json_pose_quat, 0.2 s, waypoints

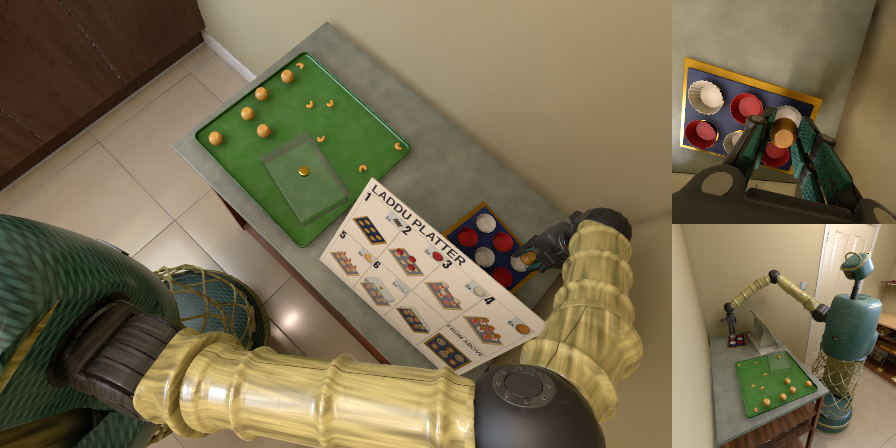R 599 -828 76, 1 0 -100, -46 -89 -1, 32. Base. Camera 225 -447 930, 27 8 -96, 42 -91 4
{"arm": {"position": [0.599, -0.828, 0.076], "rotation": [0.001, -0.971, 0.238, -0.005], "gripper": 0.032}, "base": [0.000, 0.000, 0.000]}

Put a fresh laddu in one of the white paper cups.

{"arm": {"position": [0.598, -0.830, 0.062], "rotation": [0.002, -0.971, 0.238, -0.005], "gripper": 0.028}}
